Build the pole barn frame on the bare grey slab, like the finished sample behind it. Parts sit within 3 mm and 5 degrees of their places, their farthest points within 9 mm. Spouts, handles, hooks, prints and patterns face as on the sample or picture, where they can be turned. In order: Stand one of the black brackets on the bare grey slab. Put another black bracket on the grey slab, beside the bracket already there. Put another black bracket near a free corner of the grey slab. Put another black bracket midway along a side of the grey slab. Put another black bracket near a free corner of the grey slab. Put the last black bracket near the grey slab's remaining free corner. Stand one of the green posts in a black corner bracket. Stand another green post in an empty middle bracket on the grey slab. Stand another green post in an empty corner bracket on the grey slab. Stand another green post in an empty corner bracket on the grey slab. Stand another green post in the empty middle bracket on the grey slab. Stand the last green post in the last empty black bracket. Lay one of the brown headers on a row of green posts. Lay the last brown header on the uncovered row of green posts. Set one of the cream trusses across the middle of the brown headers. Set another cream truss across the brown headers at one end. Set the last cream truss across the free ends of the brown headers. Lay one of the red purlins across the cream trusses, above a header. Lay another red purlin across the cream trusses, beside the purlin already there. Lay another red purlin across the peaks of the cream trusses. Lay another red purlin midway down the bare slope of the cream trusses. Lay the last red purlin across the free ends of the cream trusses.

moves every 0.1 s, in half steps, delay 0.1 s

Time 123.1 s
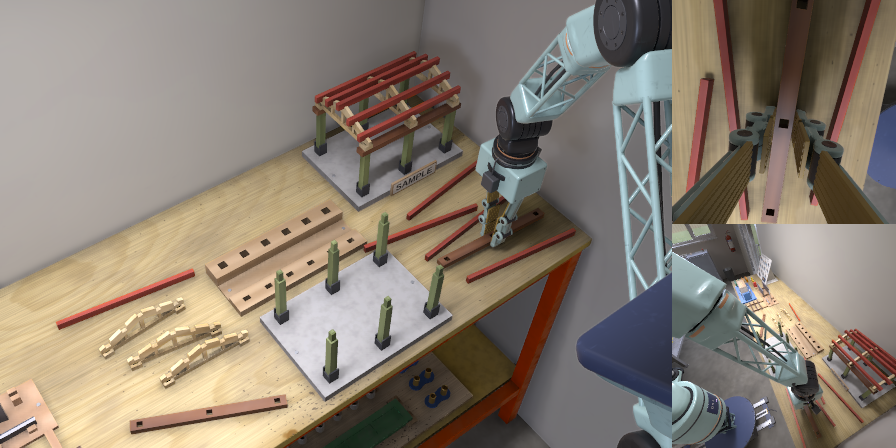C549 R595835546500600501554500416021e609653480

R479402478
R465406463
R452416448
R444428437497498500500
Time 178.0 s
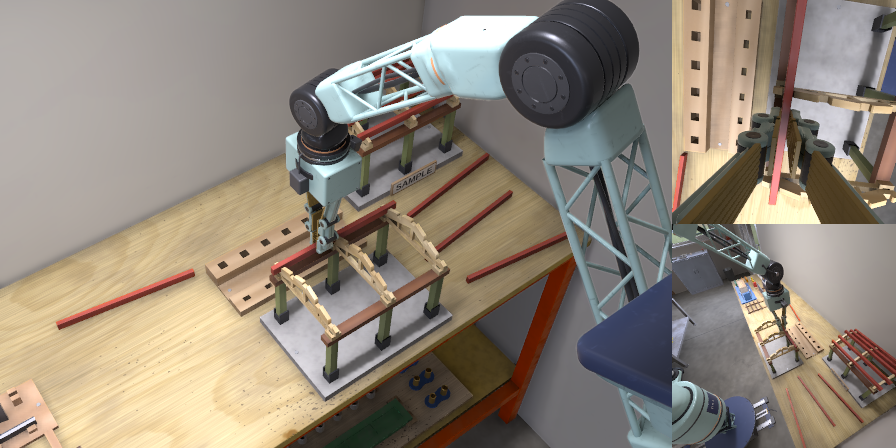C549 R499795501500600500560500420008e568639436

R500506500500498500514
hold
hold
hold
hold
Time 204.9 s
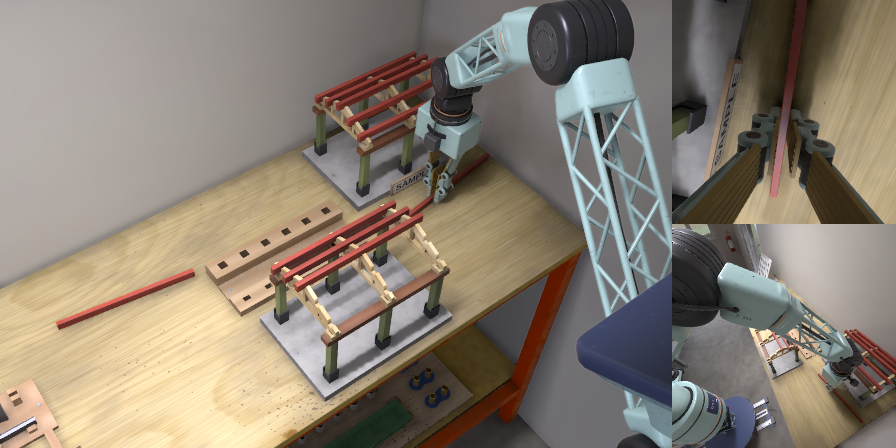C549 R566840580500600500571500429008e593674497

R500410500
R500392500
R500388500
R500388497
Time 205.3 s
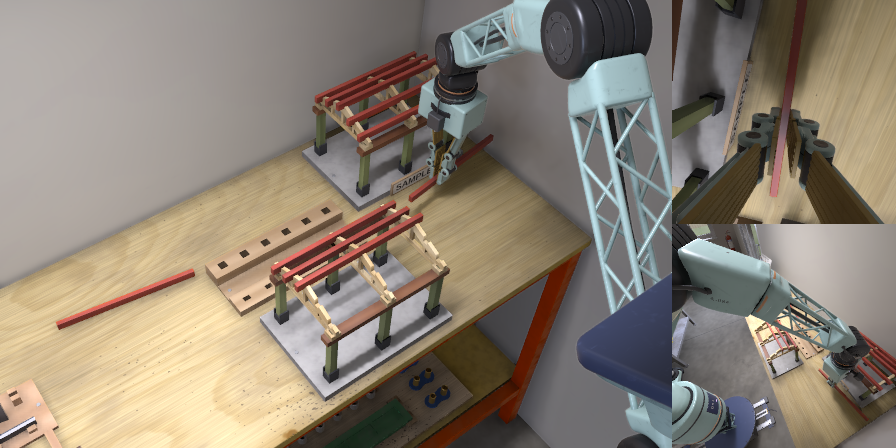C549 R566821580500600501571501429008e596664488

R496388492
R486398472498502499500
R473410448
R462428426498502499500
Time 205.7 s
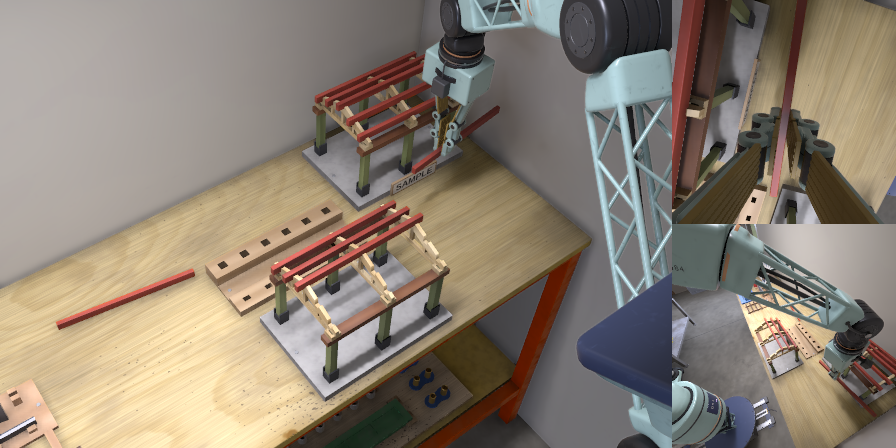C549 R565798576500600501570501429008e597653476

R456442414498504499500
R454456407496504499500
R452464403496504499500
R450472399
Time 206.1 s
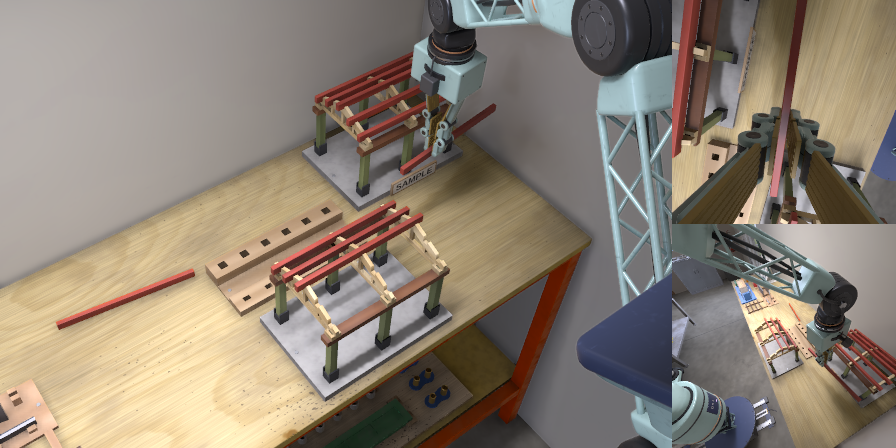C549 R556786558500600502568501427008e595642460

R450476399494502501500
R450480399496504502500
R450480399496504502500
R448480398496504499500
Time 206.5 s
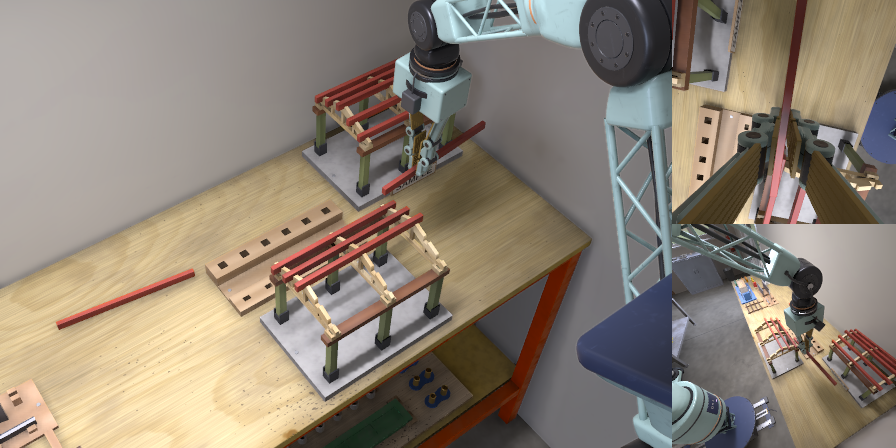C549 R545781537500600502566502425008e593634445

R450480399496504499500
R450482399494504501500
R451478398
R448480398496504502500
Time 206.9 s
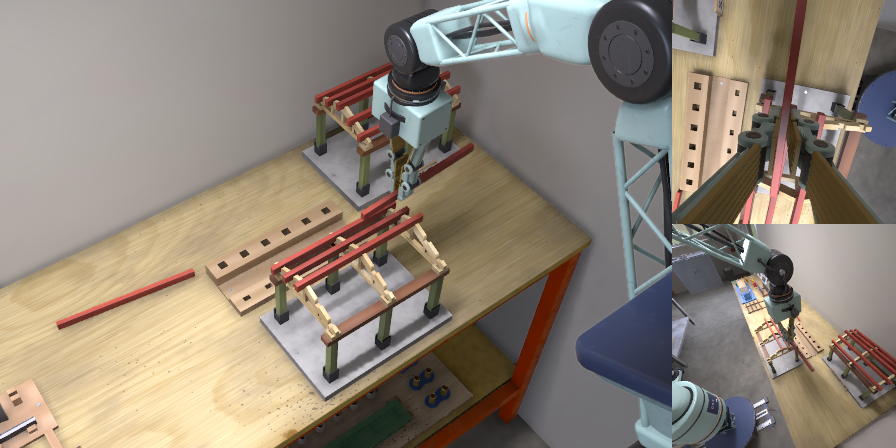C549 R535777516501600502564501423008e592629431

R448484398
R448488398494504501500
R448496398494504501500
R450512402
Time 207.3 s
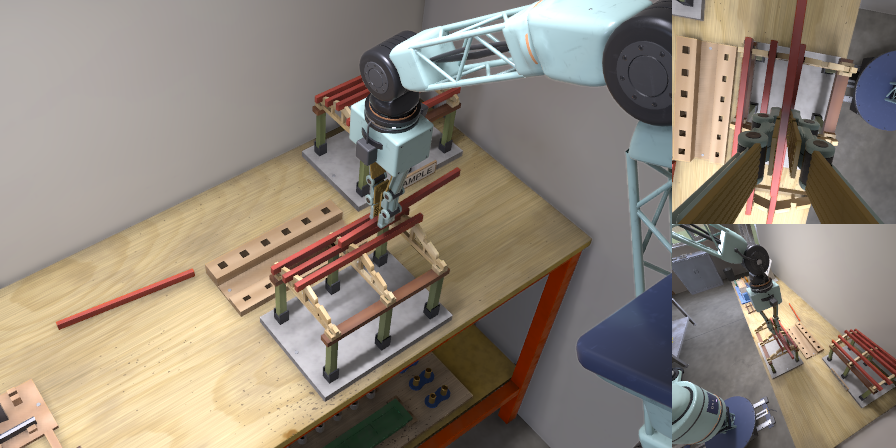C549 R524773495501600502562501421008e591625419

R452528406496502502500
R463546429496502502500
R475554452496502502500
R489548477
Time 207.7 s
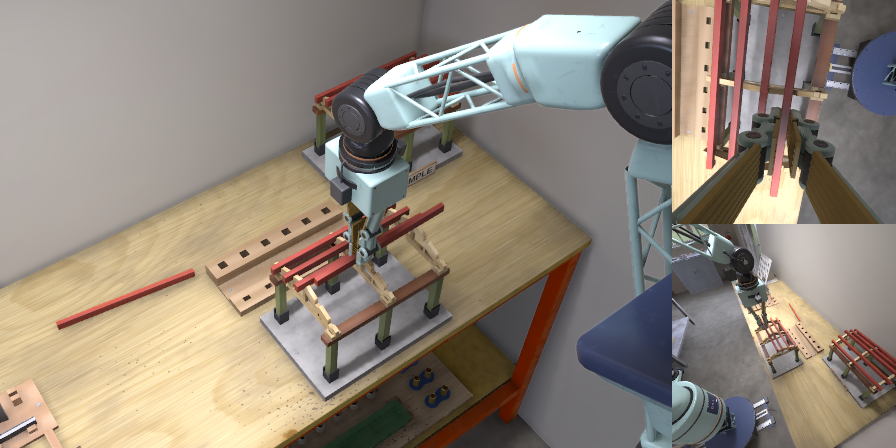C549 R515780478501600502560501420008e586625415

R496534492
R501516498
hold
hold
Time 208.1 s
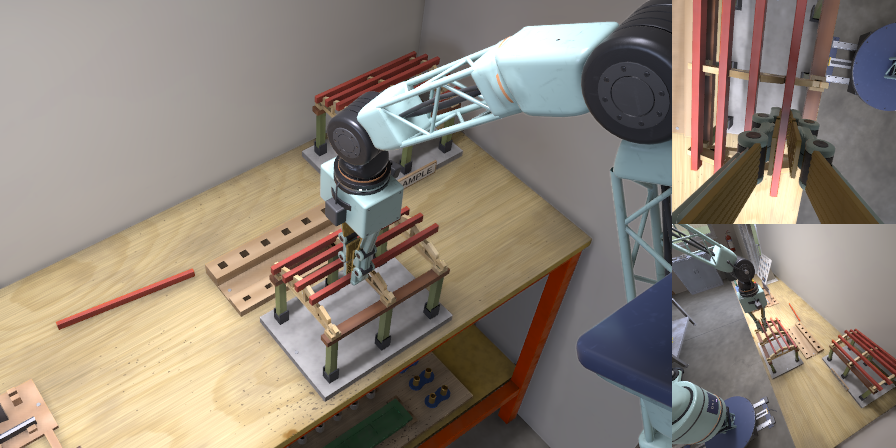C549 R515786476500600500560500420008e584626417

hold
R497504500
R496508499
R497508500
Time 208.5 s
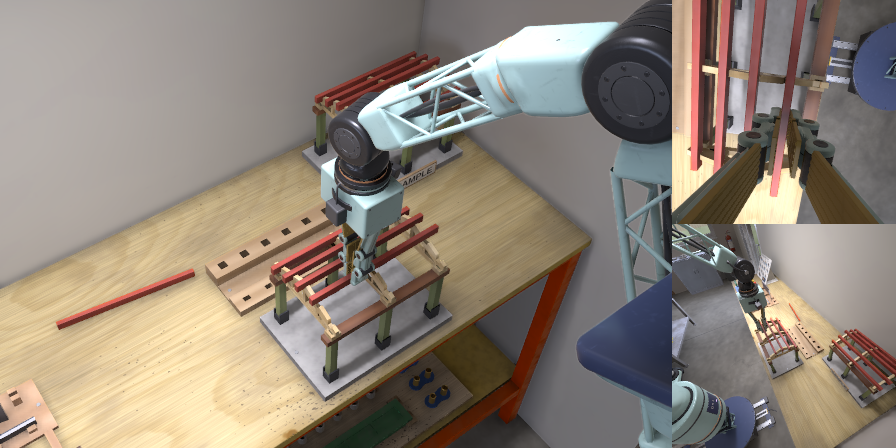C549 R514786476500600500560500420008e583627417

R500508500
R500508500
R500510500
R500512500
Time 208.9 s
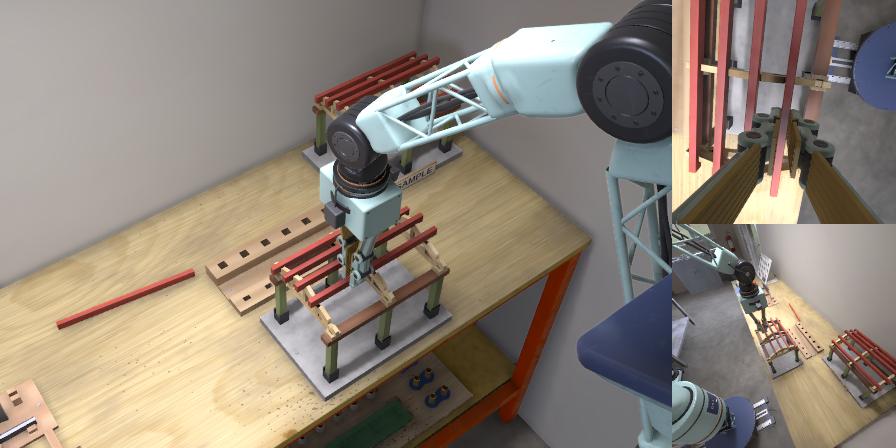C549 R514788476500600500560500420008e582627418

R500514500
R500514500
R500512500
hold
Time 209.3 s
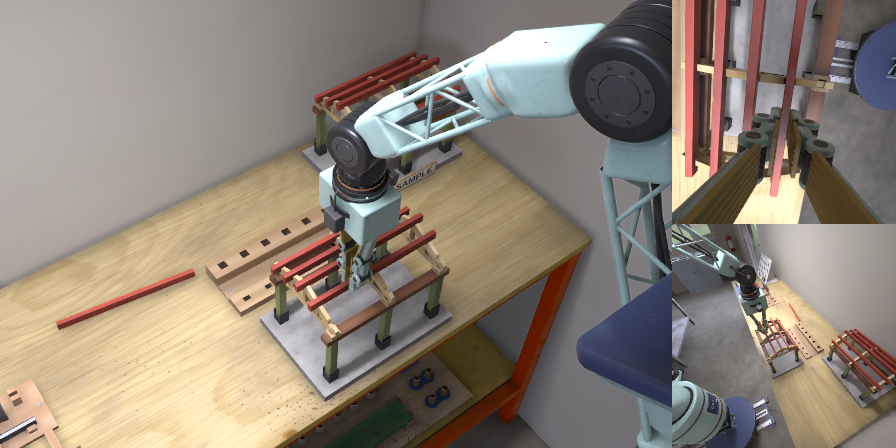C549 R514791476500600500560500420009e581628419

hold
hold
hold
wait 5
R500504500500500500514
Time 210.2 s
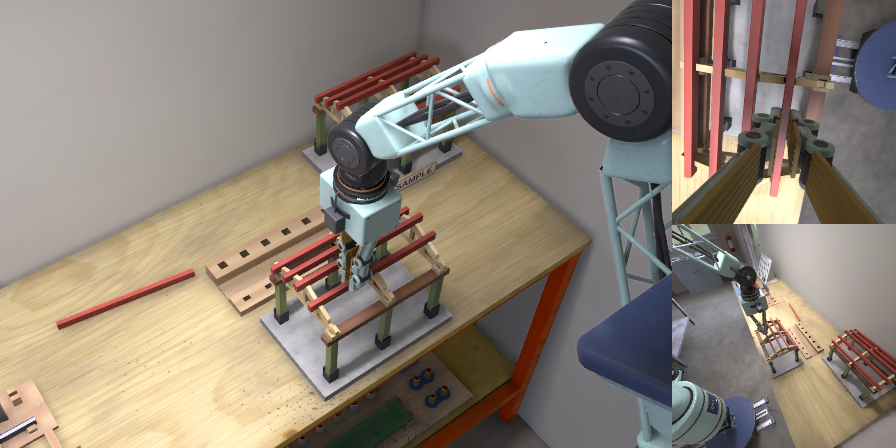C549 R514791476500600500560500420008e581628419

hold
hold
hold
R500494500
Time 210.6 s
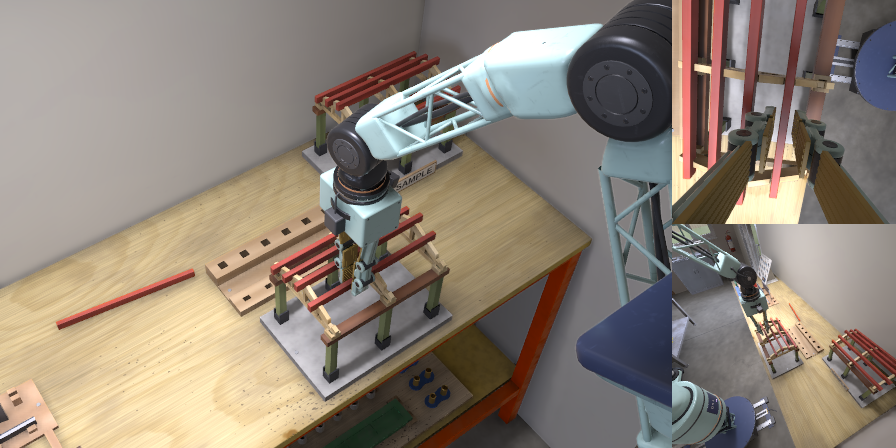C549 R514791476500600500560500420023e581628419

R500482500
R500462500
R500438500
R494424501500500500503
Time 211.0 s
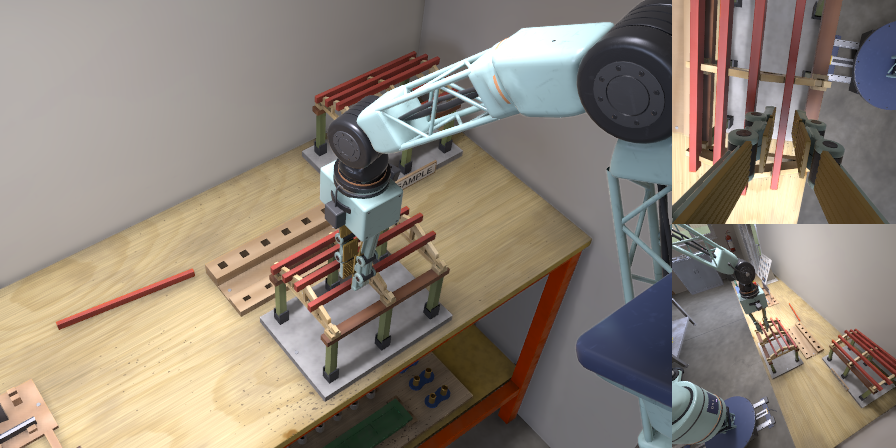C549 R514784476500600500560500420023e585626416

R476422505500502500500
R453440508
R422470515500502497500
R401496517500502497500
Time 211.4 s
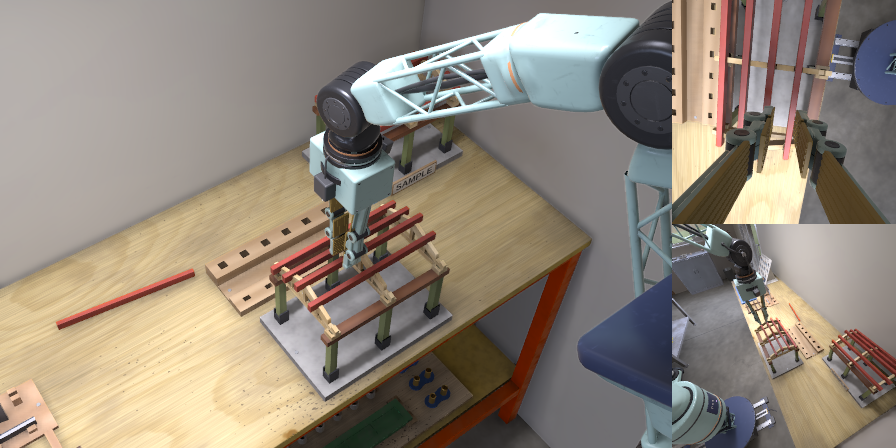C549 R505771477500600501559501419026e584625414

R390520519500504500500
R391532517499504502500
R393540519500504503500
R392546520
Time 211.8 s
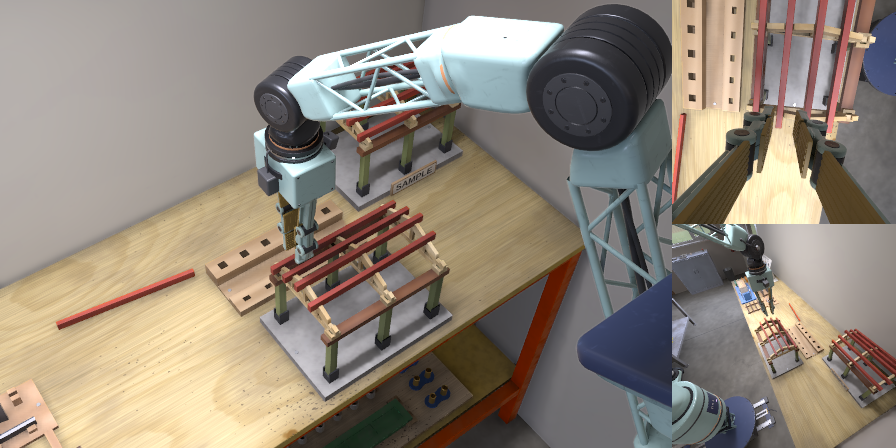C549 R483776481502600500557499418026e566635422

R394548517502502504500
R395550518502504504500
R395550518
R394548520501504506500
